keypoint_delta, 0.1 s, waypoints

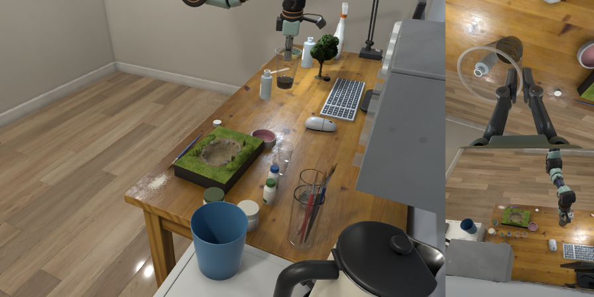R 223 387 1118, 3 99 17, -19 17 -97, 7. Base. Camera 624, 0 57 82, 100 0 0

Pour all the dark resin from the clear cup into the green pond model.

R470504425496501491500498505 B500500500
